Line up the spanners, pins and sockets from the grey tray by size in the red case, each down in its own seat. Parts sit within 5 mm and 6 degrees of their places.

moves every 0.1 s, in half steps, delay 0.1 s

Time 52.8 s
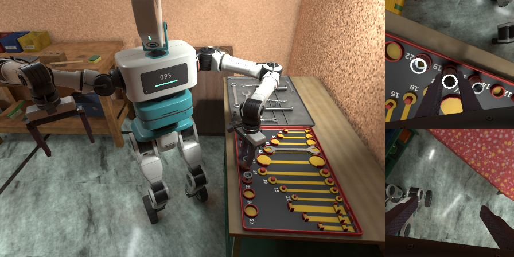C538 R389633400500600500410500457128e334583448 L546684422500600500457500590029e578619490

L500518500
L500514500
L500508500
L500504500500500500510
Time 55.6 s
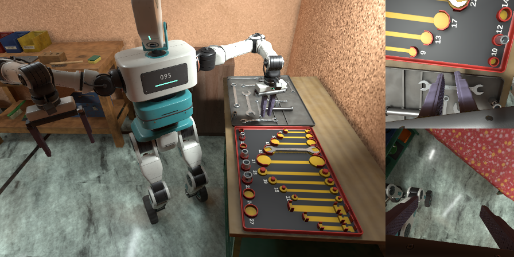C538 R389633400500600500410500457128e334583448 L581673491500600500403500476022e576611566

L556500602500442500500e440500573
L556500602500442500500
L554500603502442499500
L554500603502442499500
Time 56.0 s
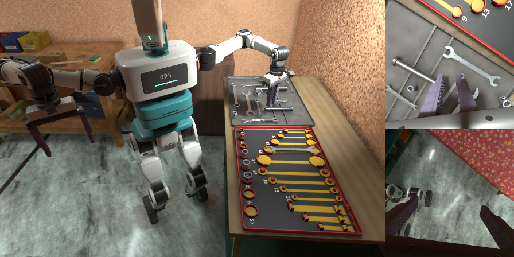C538 R389633400500600500410500457128e334583448 L593673514500600499423499437022e562611583

L554504601502442499500e456500535
L553508599502444499500
L548518588502450499500
L540528574502460499500
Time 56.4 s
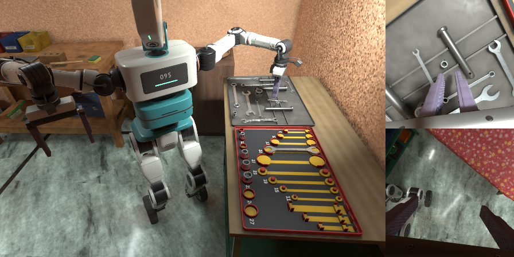C538 R389633400500600500410500457128e334583448 L605674536500600499457499410022e553610590

L525532546502474499500
L512530521502488499500
L505518506
hold
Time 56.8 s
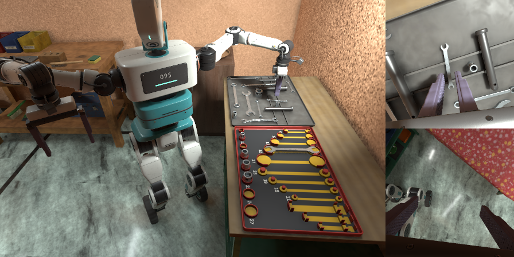C538 R389633400500600500410500457128e334583448 L610680547499600500477500403022e550610592

L500500500499500498500
hold
hold
L499510498e502508499
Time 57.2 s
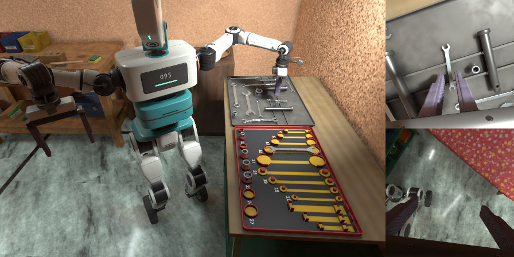C538 R389633400500600500410500457128e334583448 L611682548500600500478500402022e550610592

L500522500e502510499
L500532500e502508499
L501534502
L500532500
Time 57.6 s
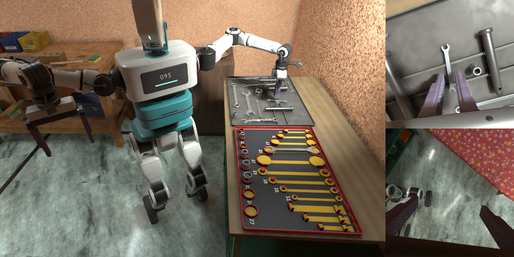C538 R389633400500600500410500457128e334583448 L610686548500600500478500403022e550611592

L500526500
L500518500
L500512500
hold
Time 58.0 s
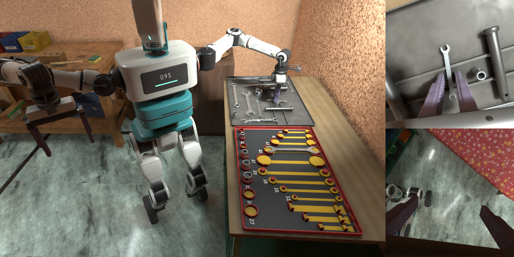C538 R389633400500600500410500457128e334583448 L610692548500600500478500403022e551612592

hold
L500500500500500500478
hold
hold
hold
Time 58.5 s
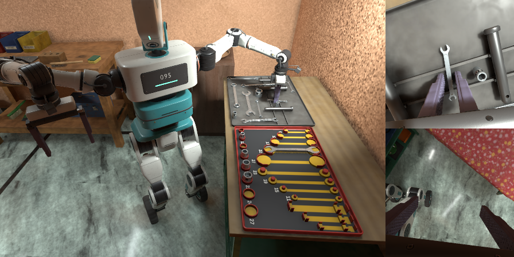C538 R389633400500600500410500457128e334583448 L611692548500600500478500402022e551612592

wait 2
L500498500
L500490500
L500478500
L500460500
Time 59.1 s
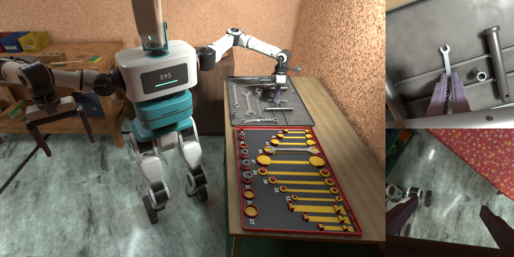C538 R389633400500600500410500457128e334583448 L611691548500600500478500403008e551611592

L499446498e498498501
L500442485e508498494
L502444464501498502500e520496487
L503456433501496502500e542496471
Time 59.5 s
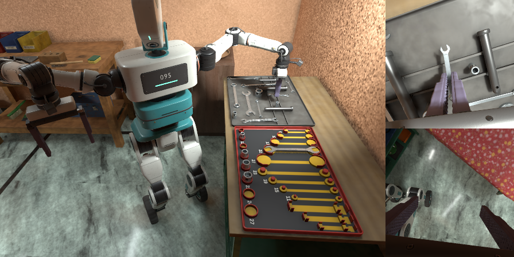C538 R389633400500600500410500457128e334583448 L611681546500600500478500402008e550610592

L506470405500494500500e556498458
L507484392500494500500e562500448
L506494390500494500500e564506441
L505498388500494500500
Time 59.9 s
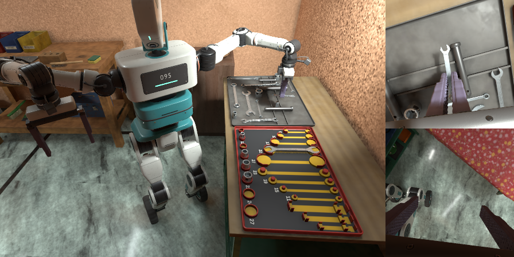C538 R389633400500600500410500457128e334583448 L612674528500600500482500402008e562610583

L505500388499494498500
L507502387497494499500
L507502387497494499500
L505508388500494500500
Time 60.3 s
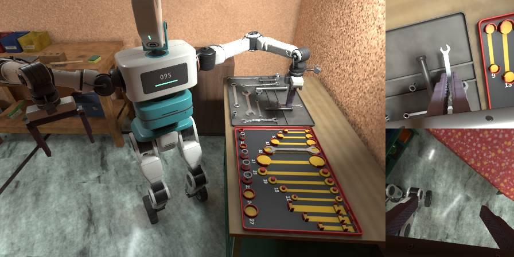C538 R389633400500600500410500457128e334583448 L613674503500600500486500401008e575611568

L506518395500494500500
L505534412499496498500
L503544437497496499500
L501542469
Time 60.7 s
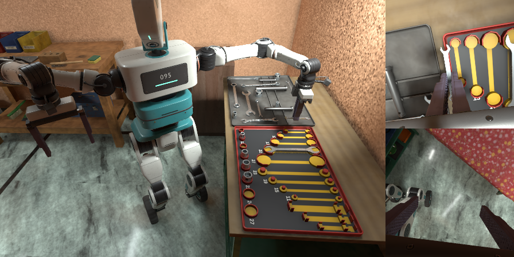C538 R389633400500600500410500457128e334583448 L615678481499600501490501400008e584614549

L502532490
L502518499499500498500
L500506500
hold
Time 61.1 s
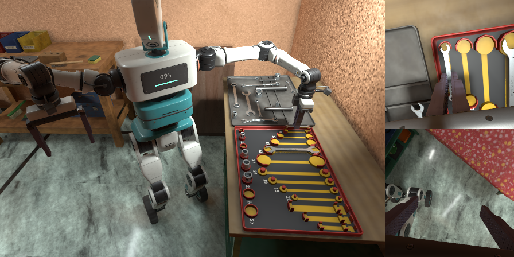C538 R389633400500600500410500457128e334583448 L615685477500600500492500400008e585615545

hold
L501506502
L501512502
L500518500
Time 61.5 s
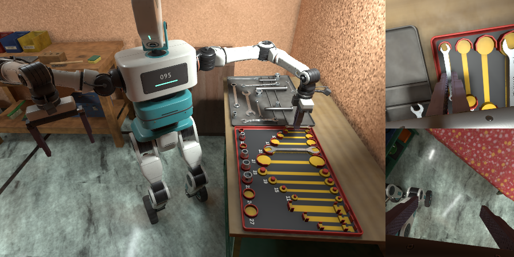C538 R389633400500600500410500457128e334583448 L615686477500600500492500400008e585615546

L500522500
L500520500
L500514500
L500510500
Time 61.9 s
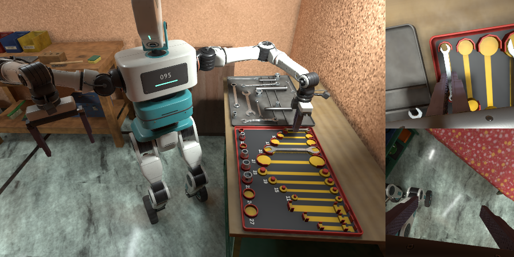C538 R389633400500600500410500457128e334583448 L615690477500600500492500400008e585616545

L500506500500500500510
L500502500500500500508
hold
hold
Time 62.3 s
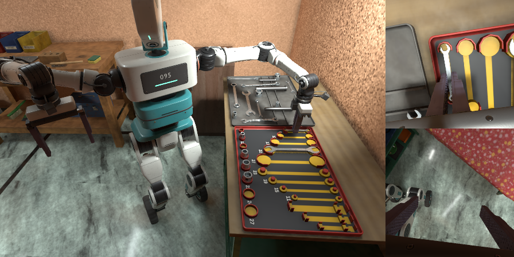C538 R389633400500600500410500457128e334583448 L615691477500600500492500400008e585616545

hold
hold
L500498500
L500490500
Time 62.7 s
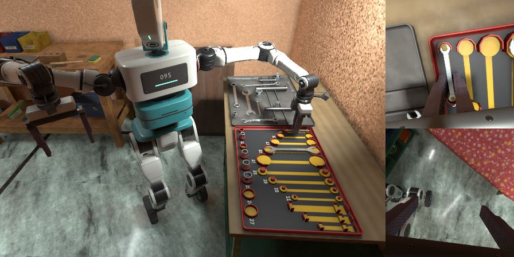C538 R389633400500600500410500457128e334583448 L615691477500600500492500400016e585616545

L500478500
L500460500
L500444504
L503440523500498500500
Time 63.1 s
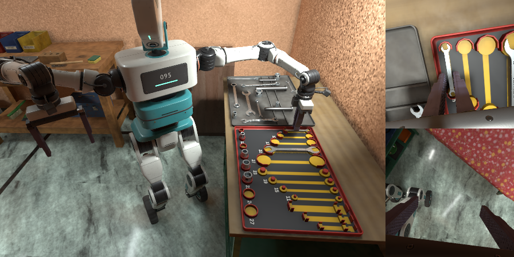C538 R389633400500600500410500457128e334583448 L615685477500600500492500400016e585615546

L506444548502494499500
L512460582501490497500
L516476609499488498534
L515490622499486498500e458490593
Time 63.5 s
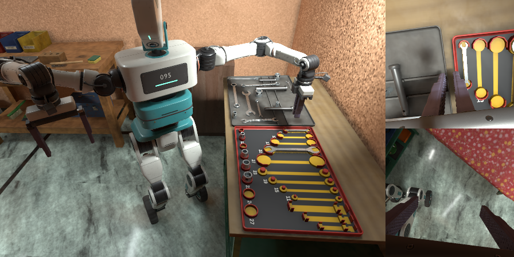C538 R389633400500600500410500457128e334583448 L616675487501600500496500400016e582613554

L516498624501486497500e451496587
L517500622501486497500e449498577
L518500623501488497500
L516500624501488497500
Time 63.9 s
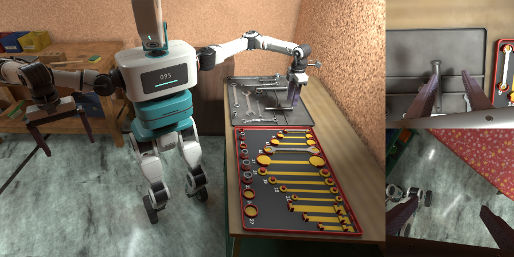C538 R389633400500600500410500457128e334583448 L620673514504600500506500400050e571611573

L516500624503486497500
L518500623502486495500e449496547
L518500623500486496500e451502542
L518500623501486497500e455504536
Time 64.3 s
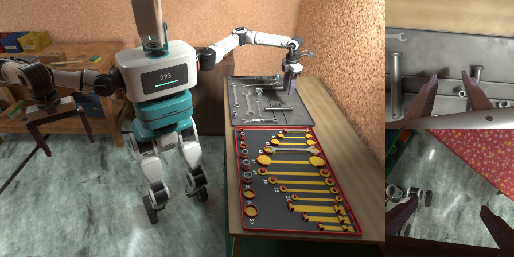C538 R389633400500600500410500457128e334583448 L623674541506600501516500401050e559609586

L518500623503486497500e461498526
L518500623503486497500e466498522
L516498624503486497500e471500517
L519500625502486495500e483498512
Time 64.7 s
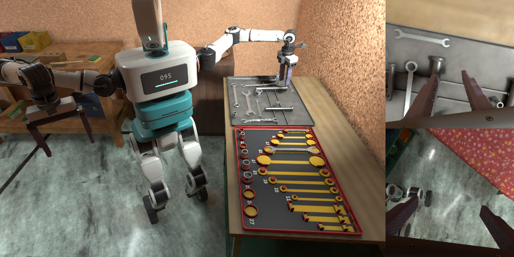C538 R389633400500600500410500457128e334583448 L627673572509600502528500404050e550610592

L517502626503486497500e492506506
L518502623503486497500
L517506622503486497500
L517514611503488497500
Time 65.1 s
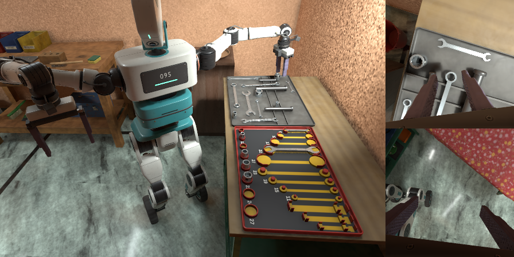C538 R389633400500600500410500457128e334583448 L630674600511599504538500407050e548610593

L515524594503490497500
L512532561503494497500
L507532530503496497500
L504518509
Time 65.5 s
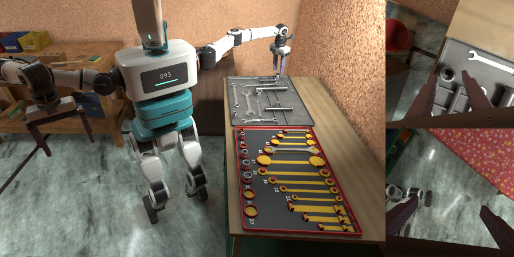C538 R389633400500600500410500457128e334583448 L632680617512599505544500410050e552612591

hold
hold
L502508499
L500518500
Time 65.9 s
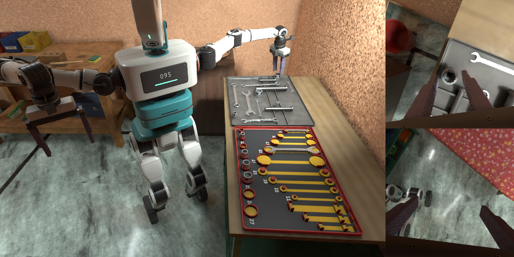C538 R389633400500600500410500457128e334583448 L632681618513599506544500410050e552613591

L500524500
L500526500
L500524500e502518499
L499520498
